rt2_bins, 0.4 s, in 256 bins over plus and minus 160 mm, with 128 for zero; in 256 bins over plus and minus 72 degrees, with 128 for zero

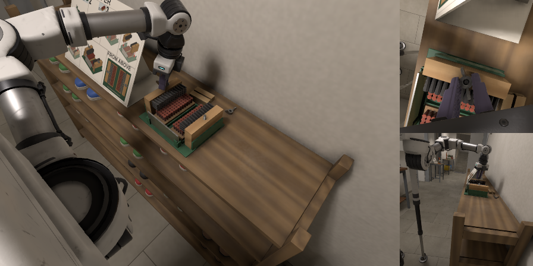R 635 270 107, -9 20 -98, 88 47 1, 18. Base. Camera 265 -187 595, 48 38 -79, 66 -75 4

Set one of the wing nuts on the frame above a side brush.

0 128 128 125 128 128 128 255 128 128 128
